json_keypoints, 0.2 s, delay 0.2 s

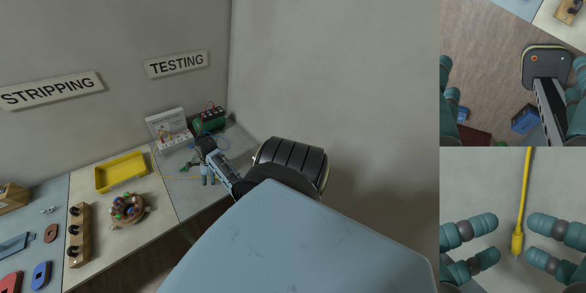R 333 -333 27, 0 0 -100, 62 -79 0, 22, tips 19 -19 109, 19 19 109, -19 19 109, -19 -19 109. L 474 309 291, 0 0 -100, 0 -100 0, 112, tips 19 66 131, 19 -66 131, -19 -66 131, -19 66 131. Base. Head -57 49. Camera 95 -64 663, 36 -55 -76, -84 -55 0
{"right": {"points": [332.8, -333.1, 147.2, 319.9, -316.8, 27.2, 346.0, -349.8, 27.3], "thumb": [18.5, -19.1, 109.0], "index": [18.6, 19.2, 108.7], "middle": [-18.6, 19.2, 108.6], "ring": [-18.6, -19.4, 108.8]}, "left": {"points": [474.3, 309.4, 411.0, 474.0, 243.3, 291.1, 474.0, 375.0, 290.9], "thumb": [18.6, 66.1, 131.0], "index": [18.6, -66.1, 131.0], "middle": [-18.6, -66.1, 131.0], "ring": [-18.6, 66.1, 131.0]}, "base": [0.0, 0.0, 0.000], "head": [-0.992, 0.858]}

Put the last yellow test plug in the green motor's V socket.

{"right": {"points": [336.1, -334.1, 135.9, 323.5, -317.5, 15.9, 348.7, -351.2, 15.9], "thumb": [18.5, -19.2, 109.1], "index": [18.6, 19.2, 108.6], "middle": [-18.6, 20.0, 109.2], "ring": [-18.6, -19.4, 108.7]}, "left": {"points": [474.2, 309.2, 411.1, 473.9, 243.1, 291.2, 473.9, 374.8, 291.0]}, "base": [-0.1, -0.1, 0.000]}
